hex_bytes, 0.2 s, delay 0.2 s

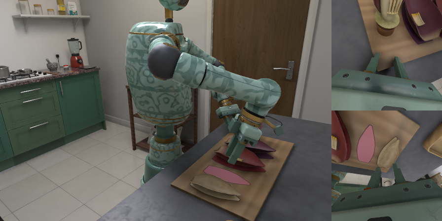R 187 378 622, -38 92 1, -3 0 -100, 33. L 329 486 1051, 27 76 -59, -91 0 -41, 40. Base. Camera 512, -1 34 94, 100 4 0

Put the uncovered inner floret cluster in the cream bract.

89370578C779866647B24800800800800800800A32800800800
